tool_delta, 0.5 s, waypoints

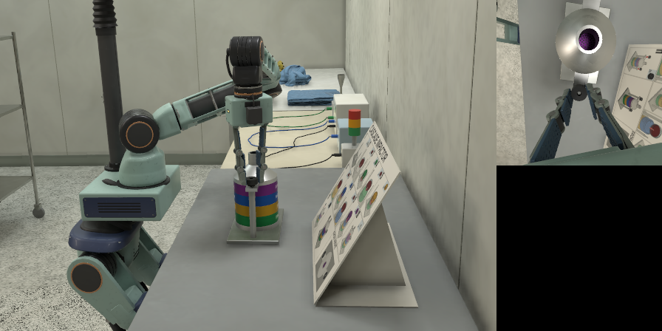R -8 412 1346, 0 100 1, 96 0 28, 29. Base. Camera 1442, -1 28 96, 100 4 0

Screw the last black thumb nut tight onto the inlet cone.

R500500502501500462511 B500500500
